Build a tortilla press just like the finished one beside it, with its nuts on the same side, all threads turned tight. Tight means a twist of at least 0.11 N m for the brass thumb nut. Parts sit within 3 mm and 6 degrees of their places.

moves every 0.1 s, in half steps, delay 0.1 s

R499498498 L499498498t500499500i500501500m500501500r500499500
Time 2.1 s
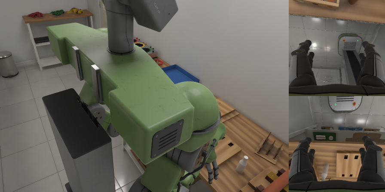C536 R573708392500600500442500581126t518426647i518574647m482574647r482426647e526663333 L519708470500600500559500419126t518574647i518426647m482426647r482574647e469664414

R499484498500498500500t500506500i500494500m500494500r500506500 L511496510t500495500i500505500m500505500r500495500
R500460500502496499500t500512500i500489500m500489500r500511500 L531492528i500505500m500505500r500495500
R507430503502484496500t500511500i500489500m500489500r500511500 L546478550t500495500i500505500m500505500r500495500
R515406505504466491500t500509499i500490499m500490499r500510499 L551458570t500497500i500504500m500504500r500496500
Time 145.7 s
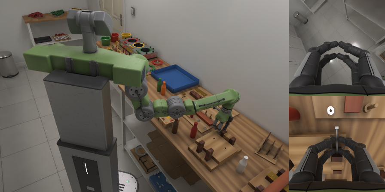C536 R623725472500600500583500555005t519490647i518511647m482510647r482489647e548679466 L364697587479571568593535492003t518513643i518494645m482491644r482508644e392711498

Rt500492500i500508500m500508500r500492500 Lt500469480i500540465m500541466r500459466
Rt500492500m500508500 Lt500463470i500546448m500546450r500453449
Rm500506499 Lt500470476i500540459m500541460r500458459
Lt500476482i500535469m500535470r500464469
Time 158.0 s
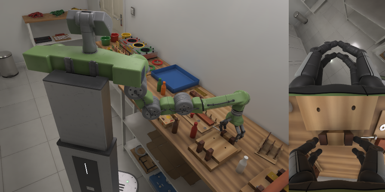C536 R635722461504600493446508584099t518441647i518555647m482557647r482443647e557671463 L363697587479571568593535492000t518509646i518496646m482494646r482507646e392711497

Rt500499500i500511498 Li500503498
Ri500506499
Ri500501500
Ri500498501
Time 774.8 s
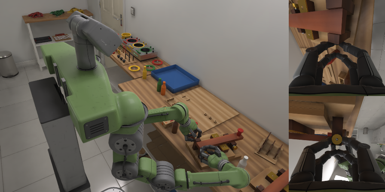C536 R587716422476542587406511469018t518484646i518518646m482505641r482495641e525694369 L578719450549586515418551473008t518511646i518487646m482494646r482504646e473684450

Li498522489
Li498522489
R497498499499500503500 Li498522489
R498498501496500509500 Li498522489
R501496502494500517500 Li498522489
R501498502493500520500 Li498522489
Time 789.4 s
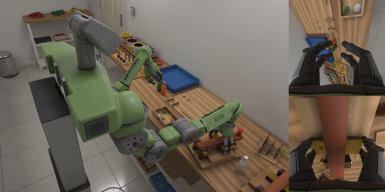C536 R615725444500600500469500595115t518435647i518566647m482566647r482435647e548665406 L524682539534588533415543471023t518520647i518481646m482481647r482519647e459674476

Rm500439494r500559494
R498498497500498500500i500442494
R497498495m500441494
R497498495500498500500t500537501i500444496m500443496r500556496
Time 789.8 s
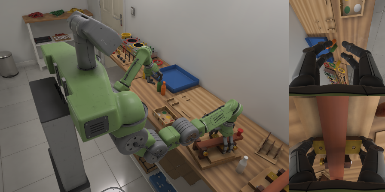C536 R615725445500600499468501595113t518436647i518565647m482565647r482436647e548665406 L524682539534588533415543471023t518520647i518481646m482481647r482519647e459674476

R496498493500496500500t500533501i500448497m500447497r500552497
Rt500530502i500452499m500451499r500548499
Rt500528502i500455500m500454500r500545499
Rt500527502i500458500m500457500r500542500
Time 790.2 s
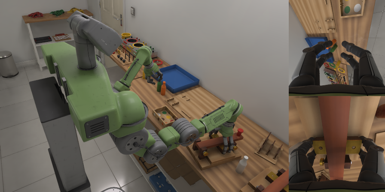C536 R615725444500600499467501594114t518435647i518565647m482565647r482436647e548665405 L524682539534588533415543471023t518520647i518481646m482481647r482519647e459674476

Rt500526503i500459501m500458501r500541501
Rt500525503i500460501m500459501r500540501
hold
Rt500526502i500458500m500457500r500542500
Rt500528502i500456500m500455500r500544500
Rt500521502i500466502m500465502r500534502
Rt500507501i500489502m500488502r500511502
Rt500499500i500501500m500501500r500499500
Rt500499500i500501500m500501500r500499500
Rt500498500i500501500m500501500r500498500
Rt500498501i500501501m500501501r500498501
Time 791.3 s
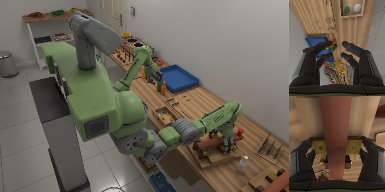C536 R615725444500600499467501594121t518432647i518569647m482569646r482432647e548665405 L524682539534588533415543471023t518520647i518481646m482481647r482519647e459674476

Rt500494500i500505501m500505501r500495500
Ri500505501m500505501r500495500
Ri500503500m500503500
hold
R497496499r500499500
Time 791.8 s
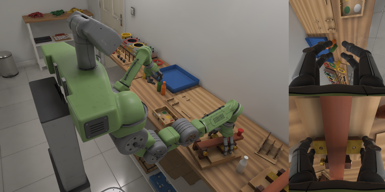C536 R615725444500600499467501594126t518427647i518573647m482573647r482427647e548665405 L524682538534588533415543471023t518520647i518481646m482481647r482519647e459674476

R497482499
R497466499501500497500t500503500i500498500m500498500r500502500
R504460500501502495500t500508500i500492500m500492500r500508500
R513466502503502493500t500511500i500489500m500489500r500511500
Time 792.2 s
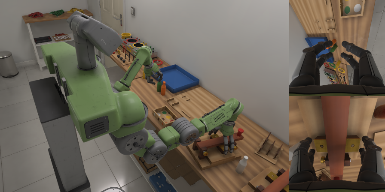C536 R615720444501600500467501594126t518429647i518572647m482572647r482428647e548663405 L524682539534588533415543471023t518520647i518481646m482481647r482519647e459674476

R521470504506500490500t500510499i500490499m500489499r500510499
R522476506503500486500t500507499i500491499m500490499r500510499
R522478506503502486500t500506499i500490499m500489499r500510499
R519480505504502488500t500505500i500489500m500488500r500511500
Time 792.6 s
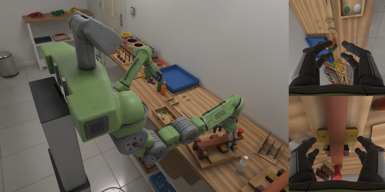C536 R620715445509600502467501595101t518441646i518558647m482557646r482442647e548663405 L524682539534588533415543471023t518520647i518481646m482481647r482519647e459674476

R510486501t500506500i500488500m500487500r500512500
Rt500507500i500488500m500489500r500512500
R499498498t500508500i500495500m500495500r500505500
Rt500508500i500495500m500497500r500505500
